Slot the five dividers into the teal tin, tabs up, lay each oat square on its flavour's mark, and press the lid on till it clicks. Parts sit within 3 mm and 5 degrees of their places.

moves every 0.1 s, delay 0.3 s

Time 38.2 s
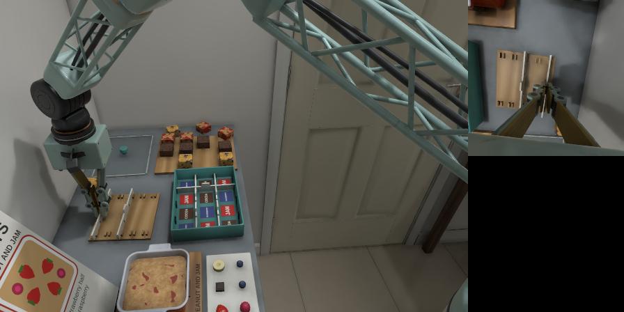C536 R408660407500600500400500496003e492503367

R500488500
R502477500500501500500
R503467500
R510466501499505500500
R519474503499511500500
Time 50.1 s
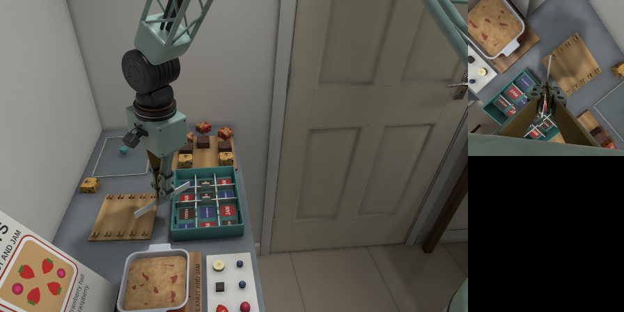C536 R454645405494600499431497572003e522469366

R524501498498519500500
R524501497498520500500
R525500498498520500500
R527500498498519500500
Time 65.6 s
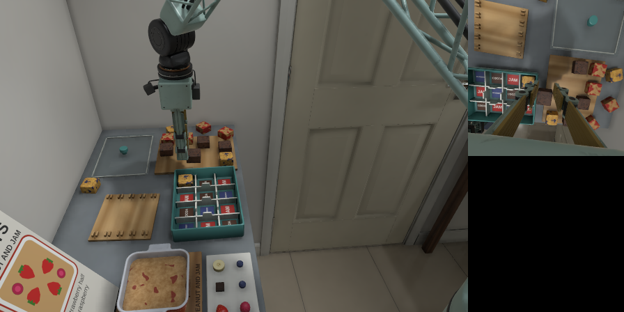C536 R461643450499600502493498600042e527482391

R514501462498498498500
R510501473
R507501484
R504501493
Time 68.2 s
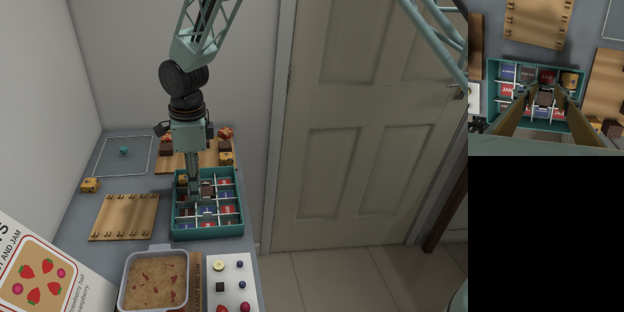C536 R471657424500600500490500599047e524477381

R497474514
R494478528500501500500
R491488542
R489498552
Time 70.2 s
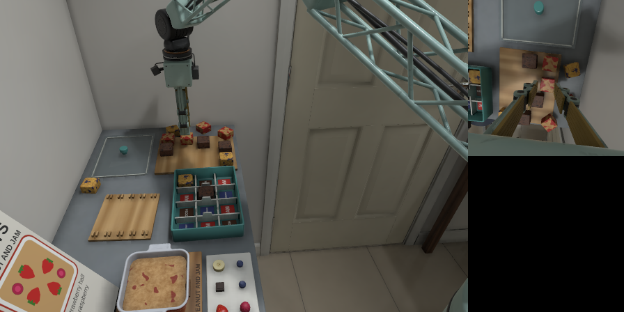C536 R456648496501600498493502600047e525512417

R501504500501500500507
R501509500
R501514500
R501516500
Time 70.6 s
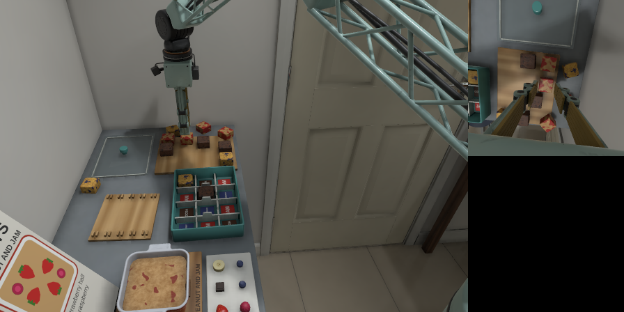C536 R456648497500600500493500600047e525512416

R501513500
R500510500
hold
R500502500
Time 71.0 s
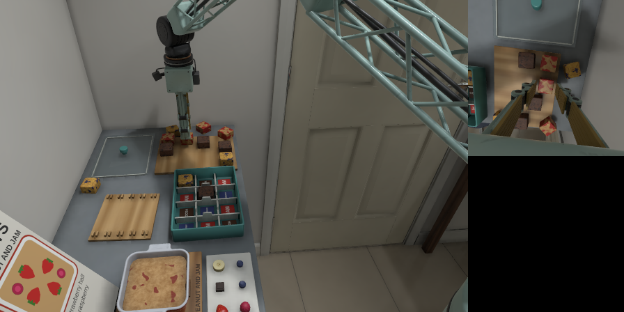C536 R456653497500600500493500600054e524514417

hold
hold
R500500500500500500486
hold
hold
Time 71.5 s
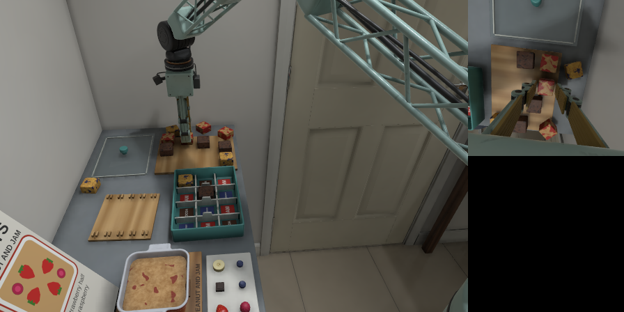C536 R456655497500600500493500600054e524515417

hold
R500499500
R500493500
R500484500
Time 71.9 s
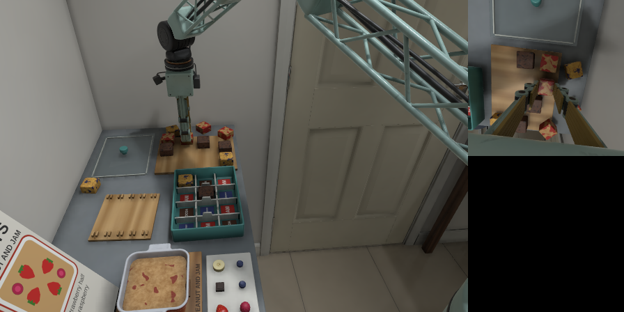C536 R456655497500600500493500600042e524515417

R502473497
R505467492501500500500
R513472478503499500500
R521482465505499500500
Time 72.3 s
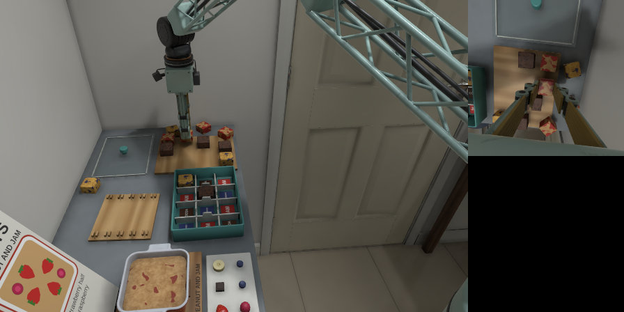C536 R457651497500600501493500600042e524513417

R527493457506499500500
R529497455506499500500
R529500453505499500500
R529500453505499499500
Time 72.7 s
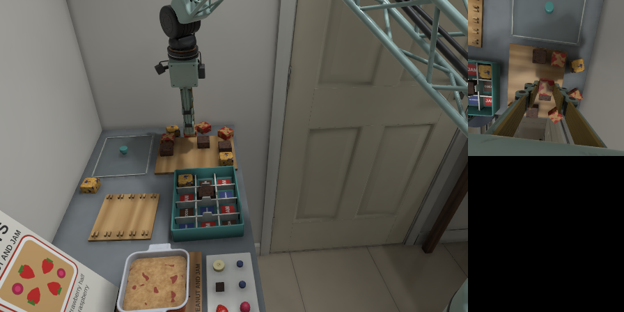C536 R463642486499600506493494600042e529497408

R529500453505500499500
R529501454505500498500
R529501454505499498500
R528502455505499498500
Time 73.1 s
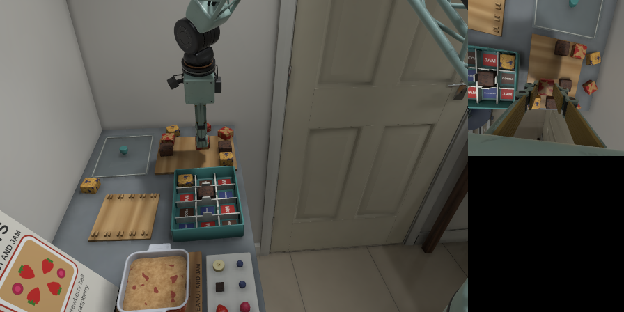C536 R475642467497599517491483598042e535477394

R525501459504500498500
R521501466502500498500
R515501477
R510502486499500498500
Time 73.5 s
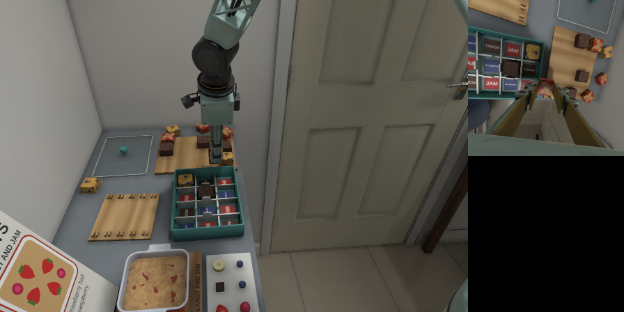C536 R487642448496596526490474596042e539465381

R504502495
R502501499
hold
R500500500
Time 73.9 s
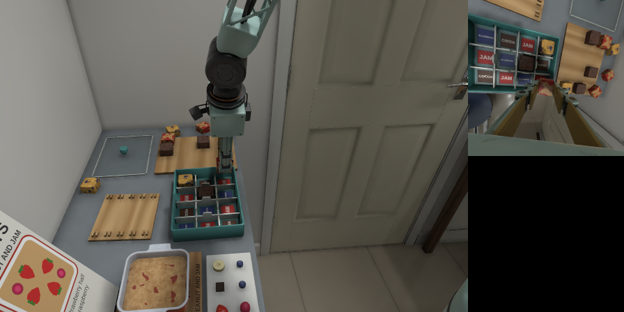C536 R492643438496596528490472595042e541460375

R500501500
R500505500
R500511500
R500518501
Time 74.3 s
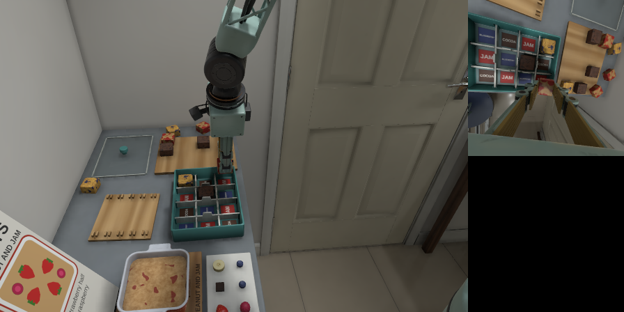C536 R492643438497596527490473596042e541460375

R500522500
R500520500
R500515500
R500511500
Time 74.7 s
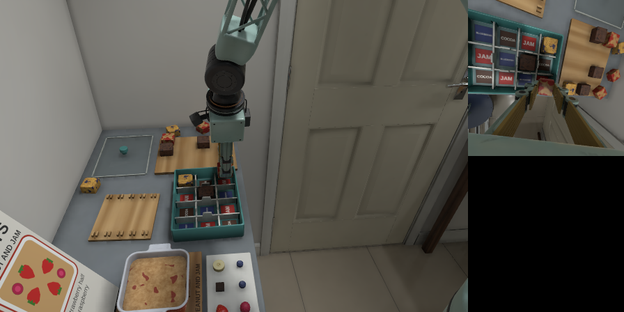C536 R492648439498596527490473596042e538463377

R499509500
hold
R500501500
R501500500
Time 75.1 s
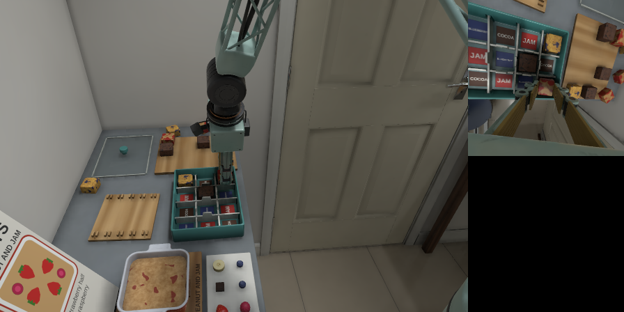C536 R492655439498596527490473596042e535468380

hold
R500500500500501500507
R500500500
hold
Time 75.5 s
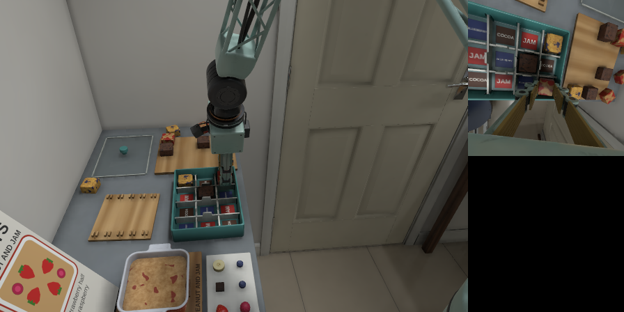C536 R492655439497596527490473596042e534468381

hold
R500499500
R500493499
R500485497
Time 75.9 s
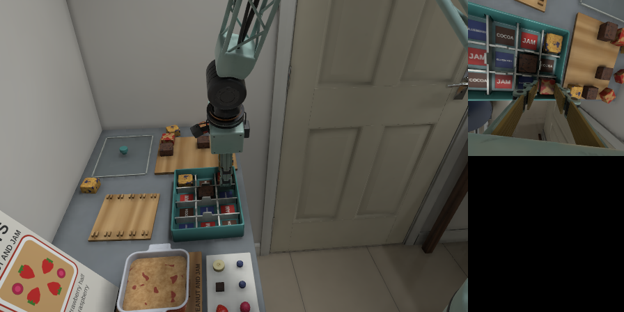C536 R492655438498596527490473596048e534468381

R501480498498500500500
R501480502496500500500
R501487513493500499500
R500493524492500499500
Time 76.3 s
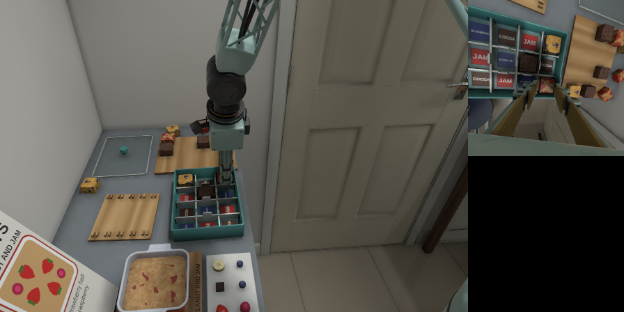C536 R492651438497596527490473596049e535466379

R500500535490501499500
R500502544488501499500
R500504546488501500500
R500504542490501500500
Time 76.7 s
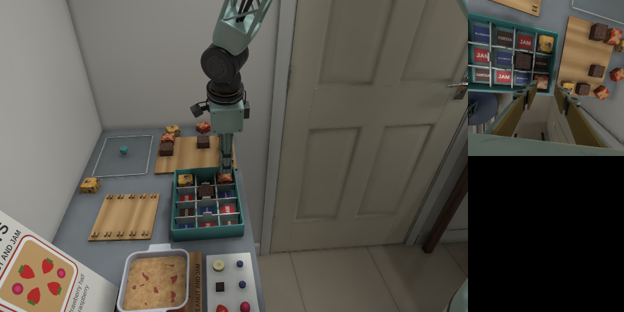C536 R493646444499598518490482598049e540464381

R500503531493500500500
R500503521
R501502511
R500500504
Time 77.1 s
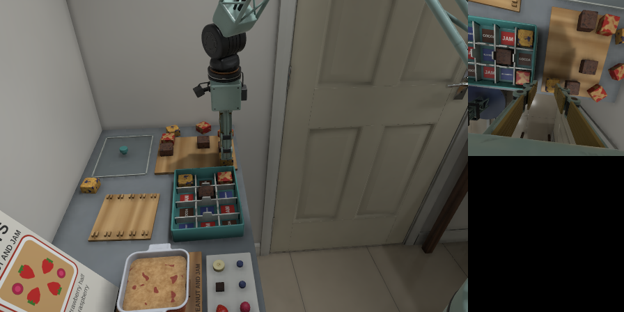C536 R493647462500600501492499600049e543474398

hold
R500500500
hold
R500502500500500500505
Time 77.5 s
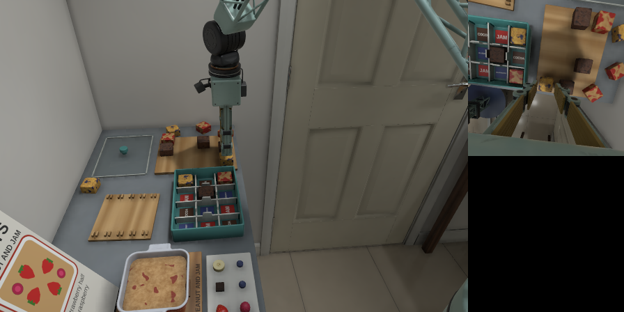C536 R493648466500600500491500600049e543478402

R500507500
R500512500
R501515500
R501515500
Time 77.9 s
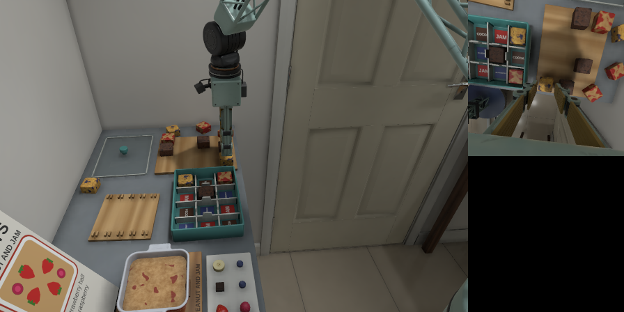C536 R493649466500600500491500600049e543478402

R500512500
R500506500
R500502500
hold
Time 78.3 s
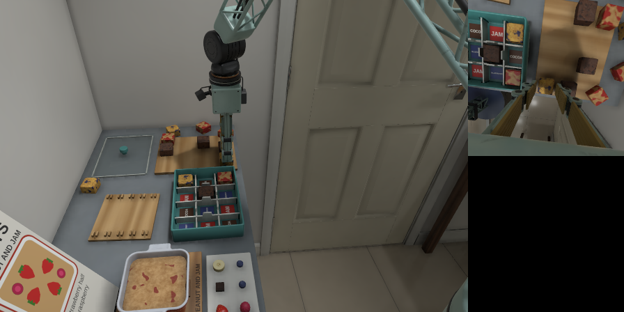C536 R493654466500600500491500600054e541481404

hold
R500500500500501500486
hold
R500500500500500500500
hold
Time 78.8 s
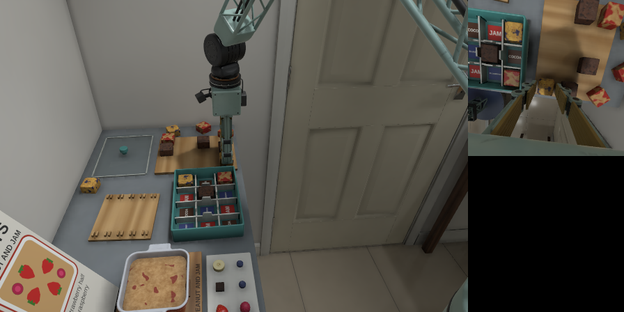C536 R493656466500600500491500600054e541482405

R500495500
R500488500
R499477497
R497468493499500500500
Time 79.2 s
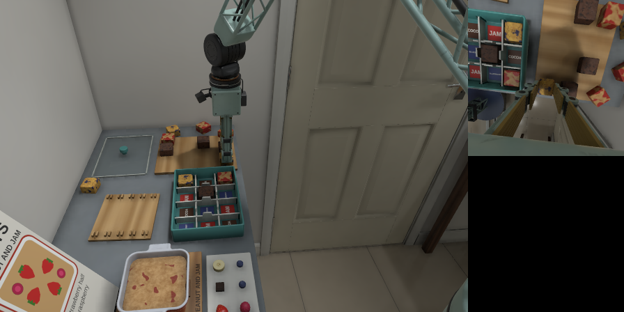C536 R493655466500600500492500600042e541482405

R493469481497500500500
R487479465495500499500
R482491452494499499500
R479498446493499499500
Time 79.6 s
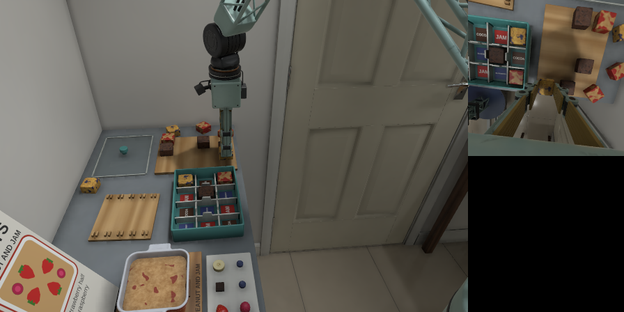C536 R492647465500600500492500600042e543477401

R480501445492499499500
R479503445492499499500
R479502445492500499500
R479501444491500499500
